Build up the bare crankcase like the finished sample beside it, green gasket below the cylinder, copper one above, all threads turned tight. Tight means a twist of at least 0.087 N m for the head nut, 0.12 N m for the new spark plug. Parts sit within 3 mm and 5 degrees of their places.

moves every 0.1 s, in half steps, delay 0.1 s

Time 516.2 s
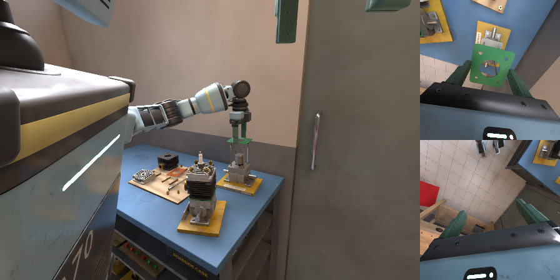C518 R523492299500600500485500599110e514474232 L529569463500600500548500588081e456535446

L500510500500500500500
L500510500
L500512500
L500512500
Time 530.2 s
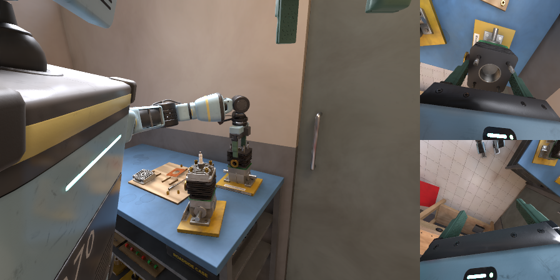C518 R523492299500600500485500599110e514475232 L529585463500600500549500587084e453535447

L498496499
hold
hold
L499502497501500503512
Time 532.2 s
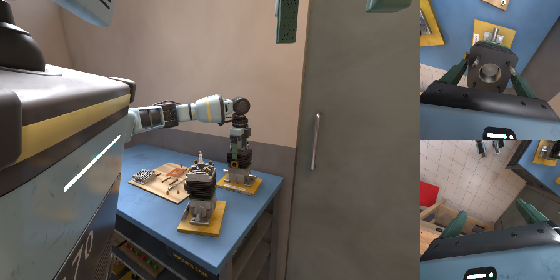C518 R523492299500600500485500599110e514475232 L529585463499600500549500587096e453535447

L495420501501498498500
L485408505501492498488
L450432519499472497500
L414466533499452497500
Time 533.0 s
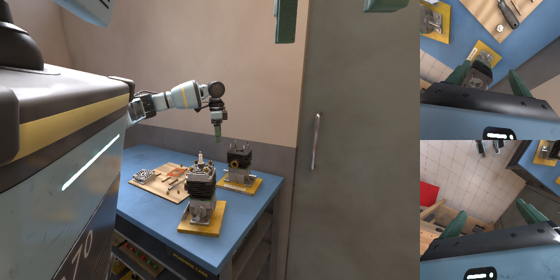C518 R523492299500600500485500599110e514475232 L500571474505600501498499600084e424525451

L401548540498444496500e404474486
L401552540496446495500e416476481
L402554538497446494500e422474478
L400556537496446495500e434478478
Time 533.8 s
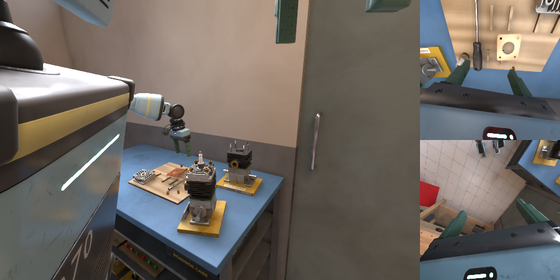C518 R523492299500600500485500599110e514474232 L460594489511599502428507570084e397516443

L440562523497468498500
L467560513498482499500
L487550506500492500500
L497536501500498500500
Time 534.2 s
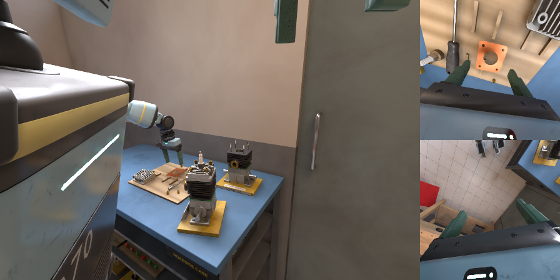C518 R523492299500600500485500599110e514474232 L449608493513599502415510553084e395517442

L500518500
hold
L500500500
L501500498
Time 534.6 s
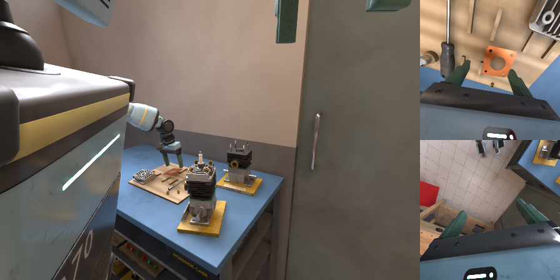C518 R523492299501600500485500599110e514474232 L449611493513599502416510553084e396518443

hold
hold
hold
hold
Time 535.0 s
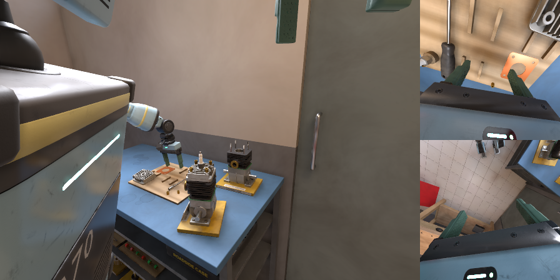C518 R523492299500600500485500599110e514474232 L449611493513599502416510553084e396518443

L491484508500500504500
L477470516499500509500
L459484527498500515500
L449506535496502519500
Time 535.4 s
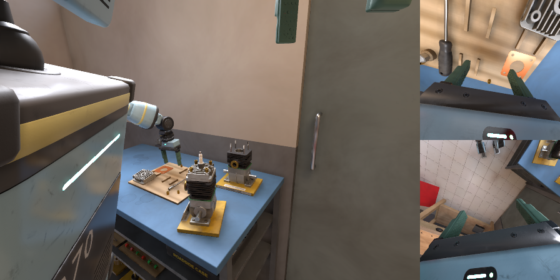C518 R523492299500600500485500599110e514474232 L445607496509600502415506553084e395517443

L466522527497502512500
L487526511499500506500
L496518502
hold
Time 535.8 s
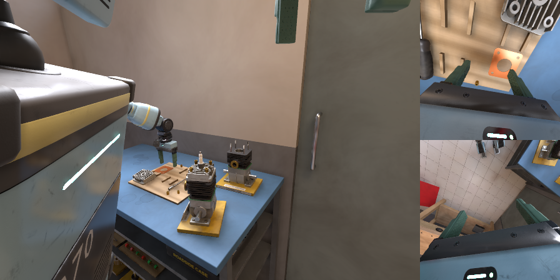C518 R523492299500600500485500599110e514474232 L439612500500600499415500553084e400519445

hold
hold
hold
L493482505
L481470512e483498493
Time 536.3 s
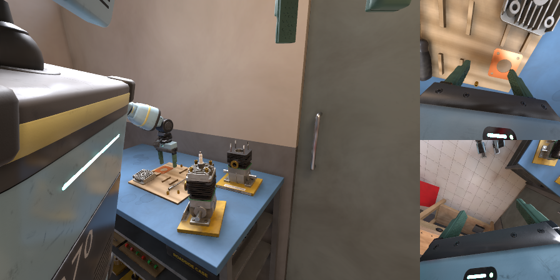C518 R523492299500600500485500599110e514474232 L439611500500600500415500553084e399518445

L465482524500502500500
L458502529500504500500
L469518521
L488524509
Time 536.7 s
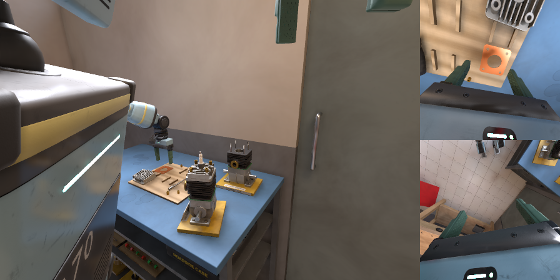C518 R523492299501600500485500599110e514475232 L431609505500600500416500554084e399520444

L499516502
hold
hold
hold
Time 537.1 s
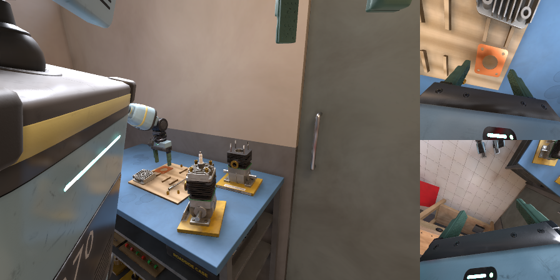C518 R523492299501600500485500599110e514475232 L431611506500600500416500555084e399521445

hold
L500512500
L500522500
L502528501
L501530503
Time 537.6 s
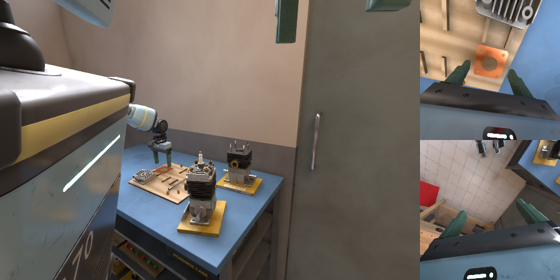C518 R523492299500600500485500599110e514475232 L431615506500600500416500554084e401522445

L502524501
L500516500
L500508500
L500502500
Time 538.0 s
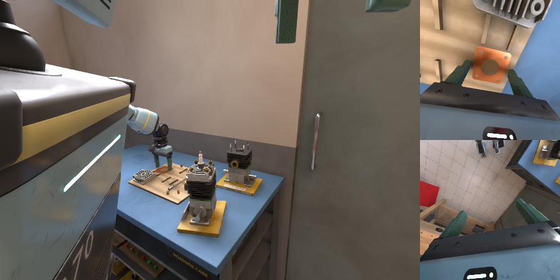C518 R523492299500600500485500599110e514475232 L431619506500600500416500554084e403524446

hold
hold
L500502500
L500504500
L500508500
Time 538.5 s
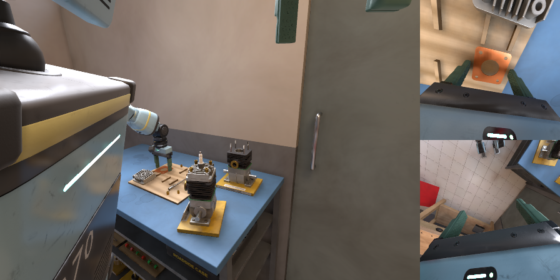C518 R523492299501600500485500599110e514475232 L431620506500600500416500554084e403524446

L500510500
L500508500
L500500500
hold
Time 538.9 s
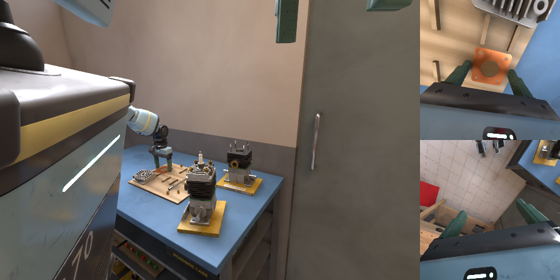C518 R523492299500600500485500599110e514475232 L431620506500600500416500555084e404524446

hold
hold
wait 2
L500502500
L500506500500500500486
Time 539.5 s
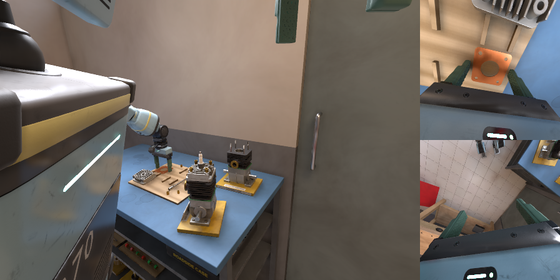C518 R523492299500600500485500599110e514475232 L431620506500600500416500555084e404524446

hold
hold
hold
hold
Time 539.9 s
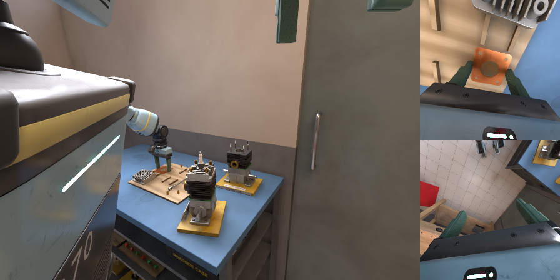C518 R523492299500600500485500599110e514475232 L431620506500600500416500555074e404524446

L500506500500500500496
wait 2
L500480500
L502452501
L505418499500502500500
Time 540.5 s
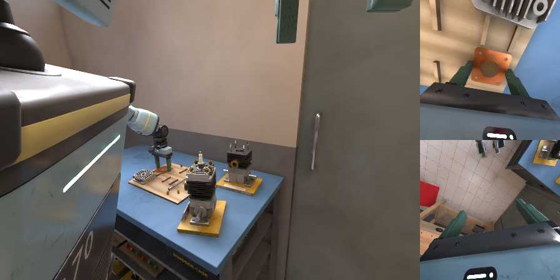C518 R523492299500600500485500599110e514475232 L431617506500600500416500555074e401522445

L514396492500506500500
L533390482500516500500
L559398474500526500500
L580412466499534502500
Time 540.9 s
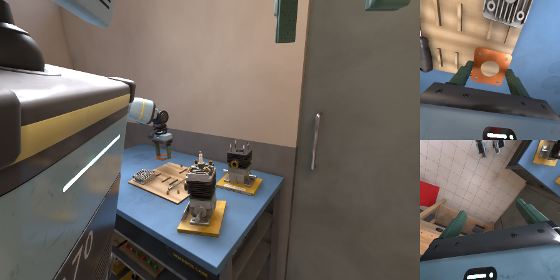C518 R523492299501600500485500599110e514475232 L436595503501600501421500562074e395514442

L592426461497540501500
L599438456498544499500e522508510
L603446453500546500500
L606454453500546500500
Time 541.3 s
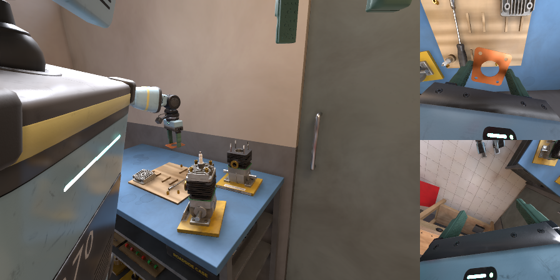C518 R523492299500600500485500599110e514475232 L456580495500600500444500583074e400515444

L609460452498546499500
L611464451498548499500
L611466451500550500500
L610470450500550500500
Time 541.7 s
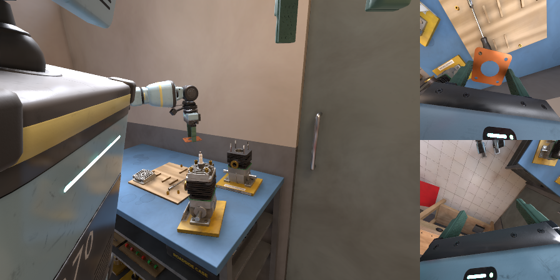C518 R523492299501600500485500599110e514475232 L480571484500600500477500597074e414520449

L610470450500548500500
L611472451500548500500
L610476450500548500500
L603480453500546500500e604520491
